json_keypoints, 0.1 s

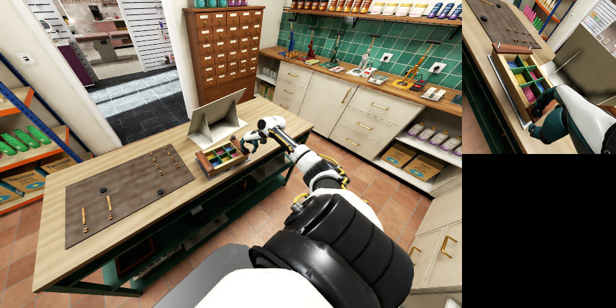R 458 -525 91, 1 1 -100, 92 39 1, 38, tips 16 23 124, 25 74 126, 7 76 126, -10 40 66, -22 39 59. Base. Head -40 46. Camera 52 -56 693, 53 -45 -72, -64 -77 0
{"arm": {"points": [457.4, -526.6, 211.2, 431.5, -536.5, 91.0, 484.8, -514.2, 91.5], "thumb": [15.9, 22.5, 124.3], "index": [24.5, 74.5, 126.0], "middle": [7.0, 76.2, 126.3], "ring": [-10.0, 40.0, 66.0], "little": [-21.6, 38.8, 59.3]}, "base": [0.0, 0.0, 0.000], "head": [-0.699, 0.799]}

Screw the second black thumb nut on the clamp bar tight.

{"arm": {"points": [472.5, -547.8, 209.8, 448.0, -557.2, 89.7, 497.2, -537.0, 89.9], "thumb": [15.6, 22.3, 124.3], "index": [23.6, 71.9, 125.6], "middle": [6.0, 69.2, 124.3], "ring": [-10.0, 40.0, 66.5], "little": [-21.4, 38.7, 59.3]}, "base": [0.2, -0.1, -0.001]}
